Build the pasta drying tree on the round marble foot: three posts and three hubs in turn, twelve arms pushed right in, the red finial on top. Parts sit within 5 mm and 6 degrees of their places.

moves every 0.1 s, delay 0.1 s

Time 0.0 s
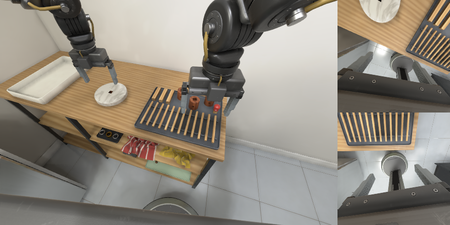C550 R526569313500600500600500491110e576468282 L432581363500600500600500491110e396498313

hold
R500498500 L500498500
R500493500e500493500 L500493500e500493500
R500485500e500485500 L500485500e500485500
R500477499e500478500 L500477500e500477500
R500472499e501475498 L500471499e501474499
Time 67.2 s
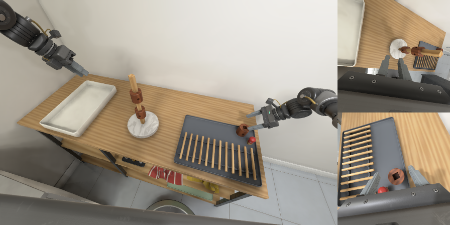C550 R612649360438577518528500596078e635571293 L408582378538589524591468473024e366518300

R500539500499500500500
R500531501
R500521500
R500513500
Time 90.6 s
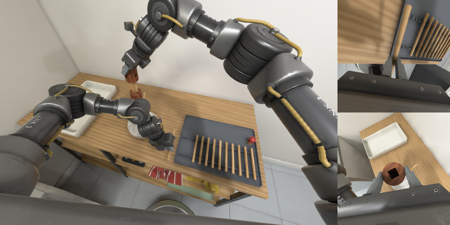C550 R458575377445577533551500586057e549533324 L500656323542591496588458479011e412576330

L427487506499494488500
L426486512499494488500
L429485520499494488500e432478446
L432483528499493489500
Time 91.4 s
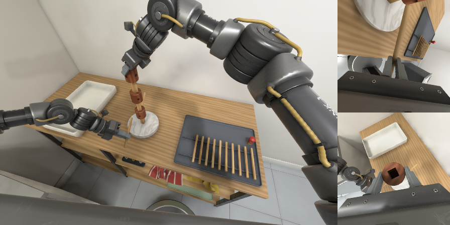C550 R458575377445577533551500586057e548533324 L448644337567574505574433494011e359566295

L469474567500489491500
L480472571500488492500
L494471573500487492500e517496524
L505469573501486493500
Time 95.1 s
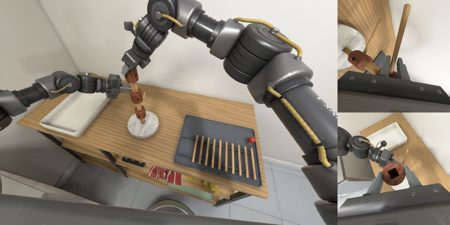C550 R458575377445577533551500586057e548532324 L454614391577549541541413527024e370567308

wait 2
L491495499
R500503500500501499500 L481491494501501501500
L471493477503507505500
L469501457506514510500
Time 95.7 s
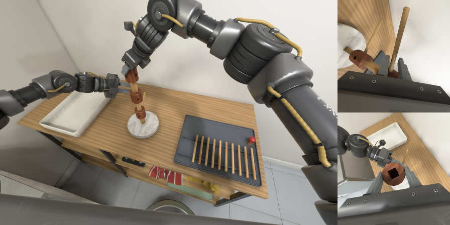C550 R458575377445576533552500586057e548532323 L451612390577549541541413527024e367566306

L475514441509519513500e473484469
L486524434510520514500
L498535432510520514500
L506539435510519514500
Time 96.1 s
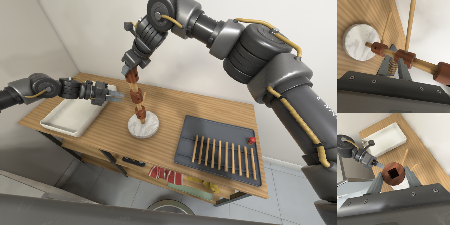C550 R458575377445577534552500585057e548532324 L442614374577555532555417511024e358561295

L517542439509518514500
L525542443508516514500
L537540450506514514500
L545538456505512513500e521518526
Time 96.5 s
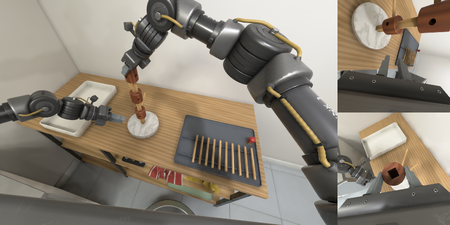C550 R458575377445577534552500585057e548533324 L447631347571567521570431483024e356564290

L554534465503510513500
L559531472501508512500
L565527478500506512500
L566523484499504512500
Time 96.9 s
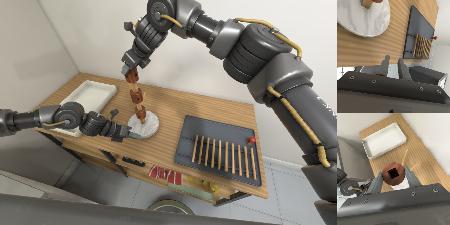C550 R458575377445577534552500585057e548532324 L466644332561577515577445469024e367572303

L569520489498503512500e581516556
L569517493497502511500e591508551
L570515497496502511500e597501544
L571513499495501512500
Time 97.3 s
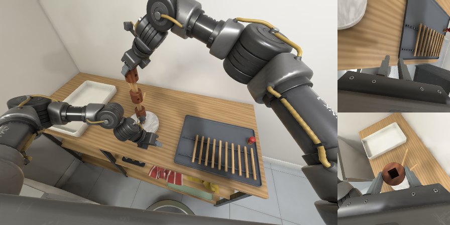C550 R458575377445577534552500585057e548532324 L491652327550586511583456467024e396579323

L571511501494500513500
L570510501493499513500
L567511500493499514500
L559512499492499514500e596492492
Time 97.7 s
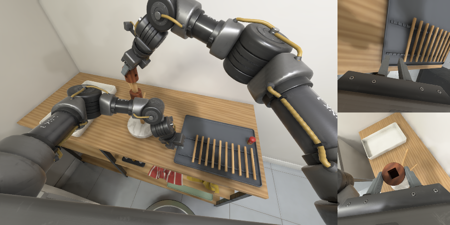C550 R458575377445577534552500585057e548532324 L518657327535593504589467469024e434578333

L543514498493499512500e575494488
L525515498495499508500
L510511498498500504500
hold
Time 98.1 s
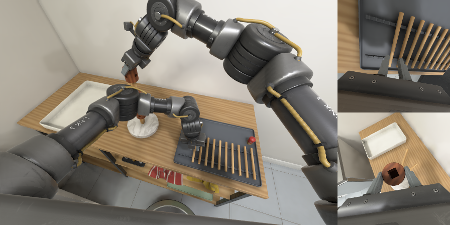C550 R458575377445576534552500585057e547532324 L535662326520598495594479473024e463576329

L499501501
hold
hold
hold
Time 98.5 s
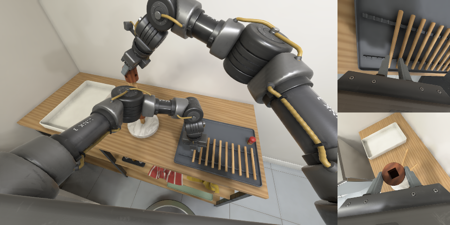C550 R458575377445577534552500585057e548532324 L537663326519598495594480473024e466577328

hold
L500501501
hold
hold
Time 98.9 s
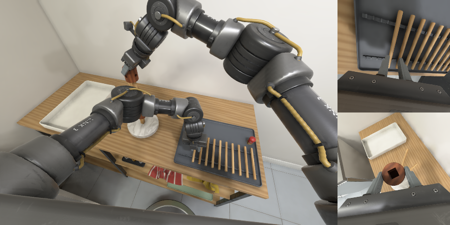C550 R458575377445577534552500585057e548532324 L537664326519598495594480473024e466577328

hold
L500512500500500501500
L500523500
L500528500
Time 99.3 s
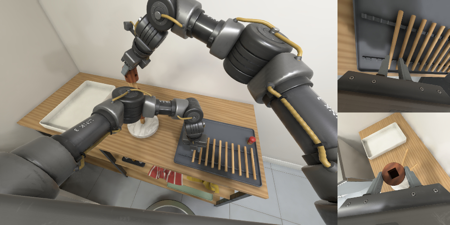C550 R458575377445577534552500585057e548532324 L537666326518598495594481473024e466577328

L500523501
L500516501
L500510500
hold
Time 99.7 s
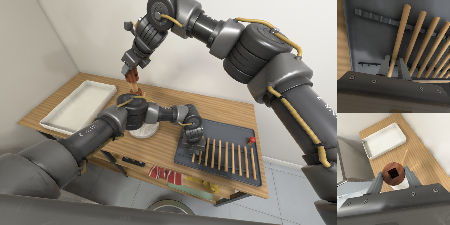C550 R458575377445577534552500585057e548532324 L537674326518598494594481473024e468583325

hold
hold
L500500501500500500476
hold
hold
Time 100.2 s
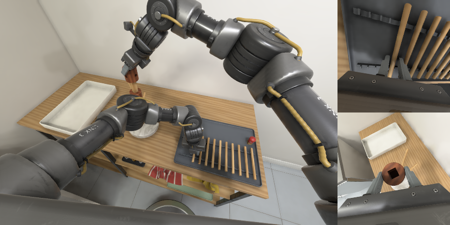C550 R458575377445577534552500585057e548532324 L537675326518598495594481473022e468584325

L500500500
hold
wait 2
L500490500
L499479501500500499500
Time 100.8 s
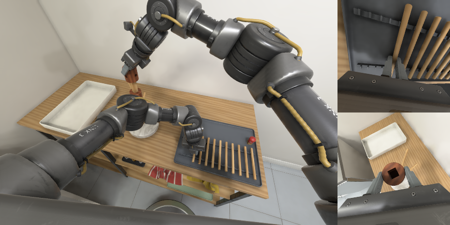C550 R458575377445577534552500585057e548532324 L537675326518598495594481473011e468584325

L494469504504498495500e475485514
L486469505507497490500e455489517
L474470507510495483500e431497517
L463474506511494479500e413507510
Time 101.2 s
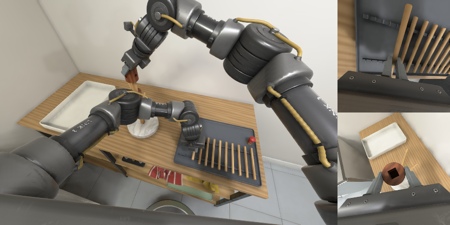C550 R458575377445576534552500585057e548533324 L535665327524597500594477473011e460579329

L451474506511491477500e397512500
L443473505511488476500e388516486
L436473506509485478500e386517472
L433474507508482480500e390517458
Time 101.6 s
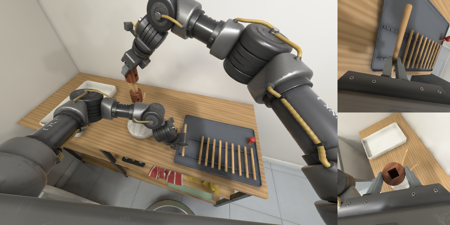C550 R458575377445577534552500585057e548533324 L519655329549586518587455478011e424583330

L432475512505480482500e400512449
L431478516504477484500e411507443
L430481521502475486500e424498444
L430483525500473488500e437492447
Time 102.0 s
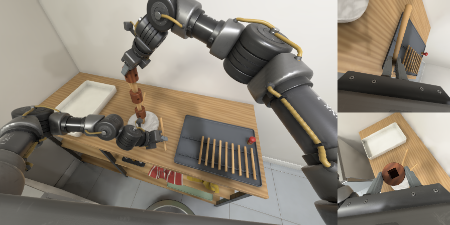C550 R458575377445577534552500585057e548532324 L493645333560570538577436495011e386586314

L431487532498470489500e451490454
L432491537498468490500e463489462
L435496541498466491500
L438500543498466492500
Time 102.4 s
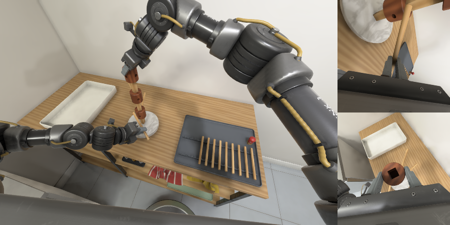C550 R458575377445577534552500585057e548532324 L467639344552563558563426523011e366583296

L444505545499466492500
L447509548500466491500
L452513549502467490500
L458514548504468490500e513519505
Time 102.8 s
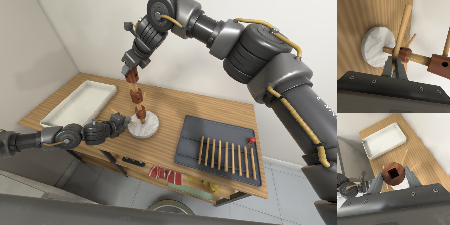C550 R458575377445577534552500585057e548532324 L447640359532560574542421546011e362582290

L471514542506471489500e520526509
L485512533508475489500e525530511
L501508519506484493500e523526509
L511504508
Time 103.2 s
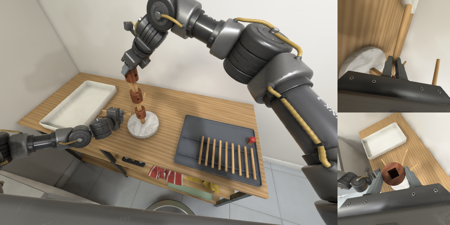C550 R458575377445577534552500585057e548532324 L433645377506552585506414551011e368590292

L513501501
L510501499
hold
hold
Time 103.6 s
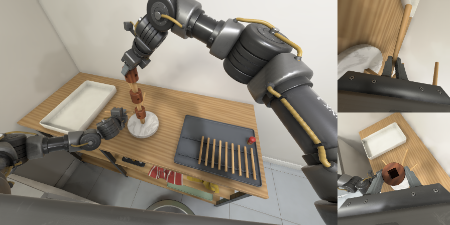C550 R458575377445577534552500585057e548532324 L436646378501549587501413549011e372595295

hold
hold
L502501501500500499504
L504501501
L507501500
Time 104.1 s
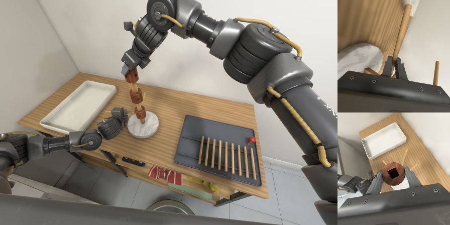C550 R458575377445577534552500585057e548532324 L437646379502549587501413549011e373595295

L509500500
L511500500
L512500500
L511500500
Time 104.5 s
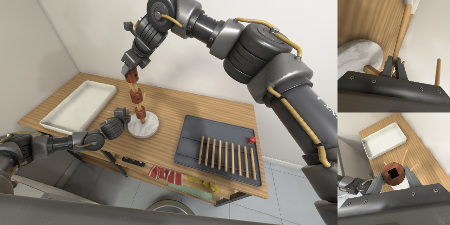C550 R458575377445577534552500585057e548532324 L440646378502549587500413549011e375597296

L509500500
L507500501
L505501501
hold
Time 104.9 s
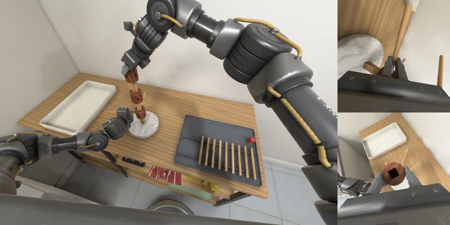C550 R458575377445577534552500585057e548532324 L444646378502549587500413549011e378599297

L501500500
hold
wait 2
L501501500499500498500
L501502500499500496513
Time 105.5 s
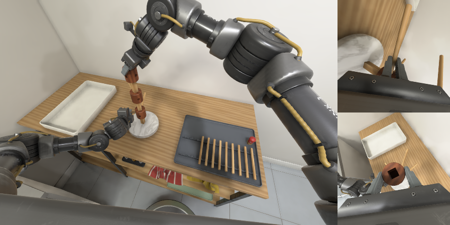C550 R458575377445577534552500585057e548532324 L444646378502549587500413549011e378599297

Le498497500
hold
hold
hold
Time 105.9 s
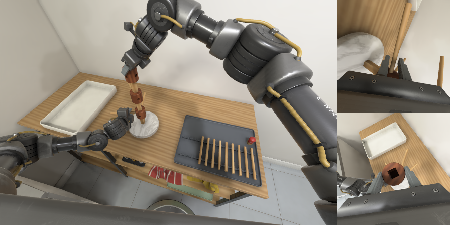C550 R458575377445577534552500585057e548533324 L444647378504550587497413550024e378599297

hold
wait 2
L496495491
L494490481500501501500
L497487467497507505500
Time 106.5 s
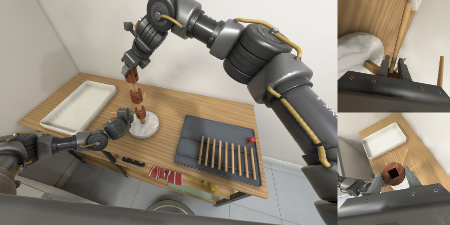C550 R458575377445577534552500585057e548533324 L444646377504550587498413550024e377598297

L503487459494514511500e478481491
L514492458492521514500e479476495
L524500461492525515500e486477502
L535508464493528514500e495483508
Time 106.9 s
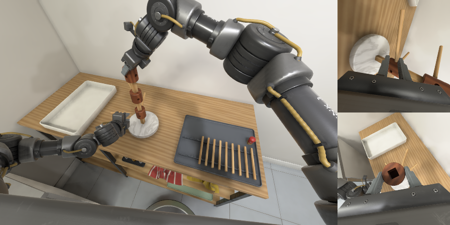C550 R458575377445577534552500585057e548533324 L445642364511555583515417554024e370592293

L542512464494531514500
L549515465495533514500
L553517467496534513500
L559518470497534512500
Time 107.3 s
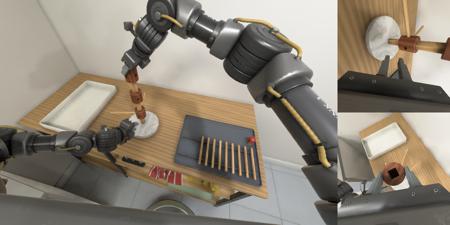C550 R458575377445577534552500585057e548532324 L459645350529565570550427547024e370588297

L563520471498534511500e539504535
L568520474499534511500e550504540
L570520476499533511500e559503542
L573519479499532512500e571500544
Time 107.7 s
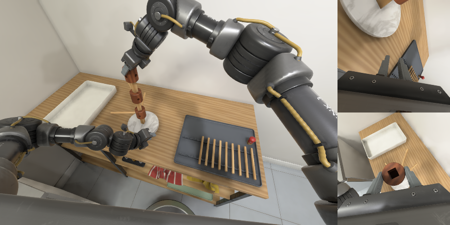C550 R458575377445577534552500585057e548532324 L483652339546572552576438520024e384590309

L574518481498530512500e581496542
L574515484496527513500e591490538
L573513487493524515500e599486531
L572509488491520517500e608479523
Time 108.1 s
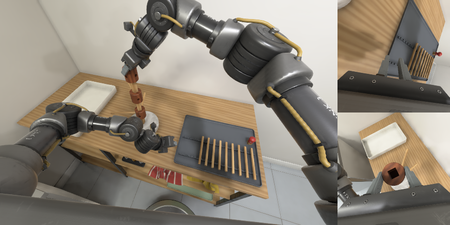C550 R458575377445577534552500585057e548532324 L511659331551580531586450488024e413590325

L568506489489517520500
L559503489487511521500
L546501489486507520500
L530503490488503515500
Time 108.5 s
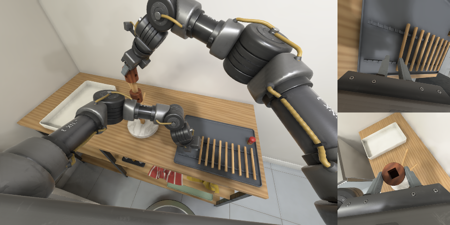C550 R458575377445577534552500585057e548532324 L536662327534594509591469473024e453582330

L516506493491502511500
L505507497495501506500
hold
L500501501499500500500
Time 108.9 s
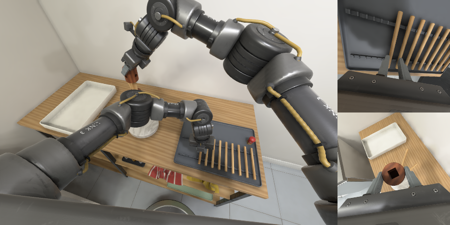C550 R458575377445577534552500585057e548533324 L545664324519598495594481473024e474578325

hold
hold
hold
L500512500
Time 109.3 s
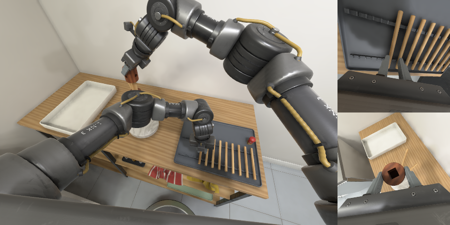C550 R458575377445577534552500585057e548532324 L545664324518598494594481473024e474578325

L500523500
L499529499e501522490
L500523501501500499500
L499517501
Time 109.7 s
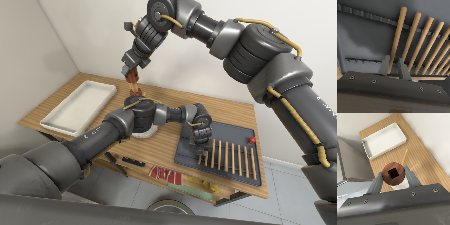C550 R458575377445577534552500585057e548532324 L545670324519598494594481473024e475582322

L500509501
L500504500
hold
hold
L499501501500500500476
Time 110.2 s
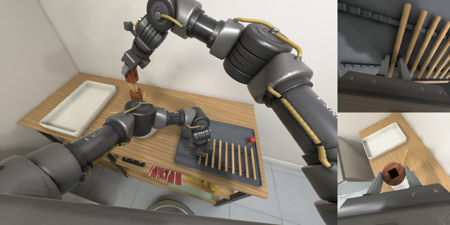C550 R458575377445577534552500585057e548532324 L545675324519598495594480473024e475586321

hold
hold
L500500500
hold
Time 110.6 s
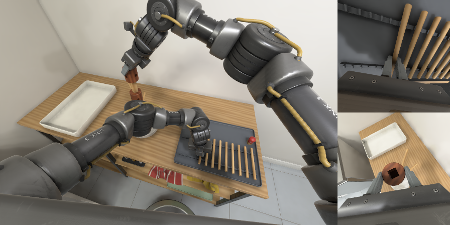C550 R458575377445577534552500585057e548532324 L545675324519598495594480473011e475586321

hold
L500489500
L499478500500499499500
L496471500501496494500
L491473500502493487500
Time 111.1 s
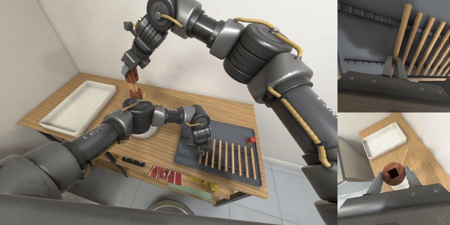C550 R458575377445577534552500585057e548532324 L545670324520598496594479473011e474584322

L480477499503490480500
L469480498503487475500
L455479498503484473500e390529497
L444477500502483472500e380529482
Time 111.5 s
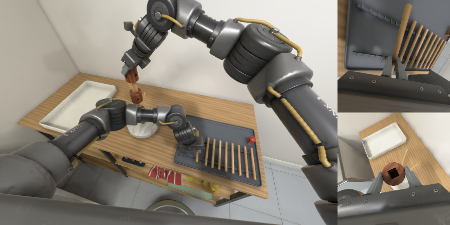C550 R458575377445576534552500585057e548532324 L537661323544589504589457485011e449589327

L436474503502482472500e377525466
L431474508503482474500e380521451
L430472513503482477500e393511442
L430471518503482479500e405502438
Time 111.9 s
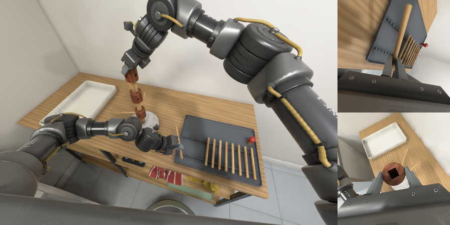C550 R458575377445577534552500585057e548532324 L513651325569570520571429502011e406598317

L432470522503482480500e420491441
L432470526503482482500
L434468531504482484500
L436467534504483485500
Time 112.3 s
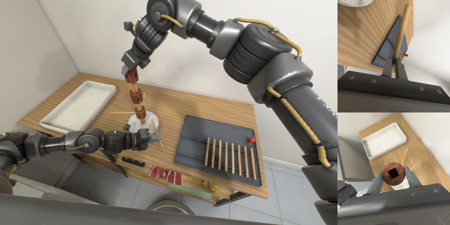C550 R458575377445577534552500585057e548532324 L487640333577551539550414514011e374596296

L438465538505483486500
L439464541505483487500
L442462545506483488500
L445460547506483488500
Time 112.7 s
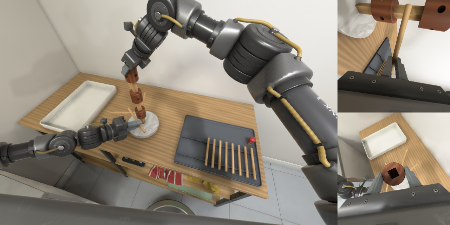C550 R458575377445577534552500585057e548532324 L464626347574535558530406517011e359586282

L451458549507484489500e488480492
L454456551508484489500
L459452553510485490500
L464450554512486490500
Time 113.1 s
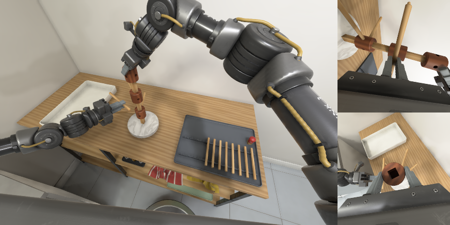C550 R458575377445577534552500585057e548532324 L445610365564518575513402513011e353578278

L471446554514488489500
L479444553517490488500
L494444545521493486500e520520524
L507450534522496485500e527527528
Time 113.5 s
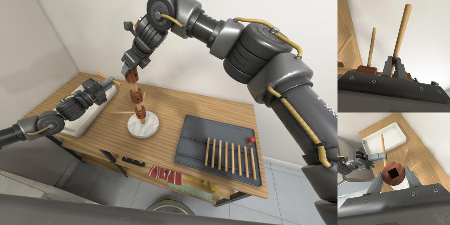C550 R458575377445577534552500585057e548532324 L436592383554498584500400498011e355578281

L515468517516498489500
L516486502
L512497495
L507500495
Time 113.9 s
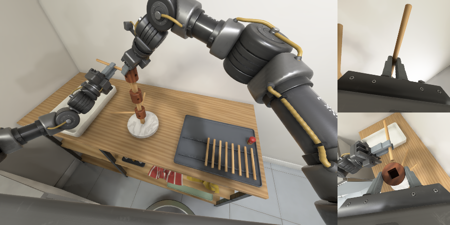C550 R458575377445577534552500585057e548532323 L440578391549473583486404477011e363586288

L503501498
hold
hold
hold
